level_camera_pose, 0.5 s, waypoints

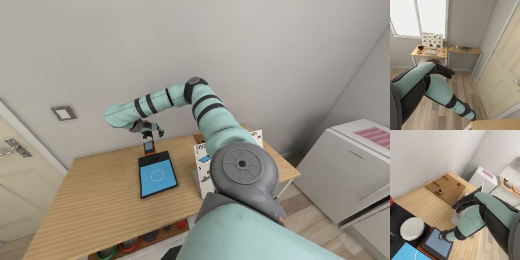R -203 404 488, -12 95 28, 93 1 37, 56, tips 13 5 105, 18 74 106, 3 74 106. L -531 120 -130, -36 65 67, 82 -13 56, 81, tips 13 10 103, 18 -89 104, 3 -89 105. Base. Head -60 37. Camera 721, 0 60 80, 100 -1 0
R449601372488595528593501537056t500500500i500500500m500500500 L367530218464565567582487556081t500500500i500500500m500500500 B500500500 E500500

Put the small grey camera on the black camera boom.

R462593386488595528593501537080t500488500i500511500m500512500 L368530218464565567582487556081
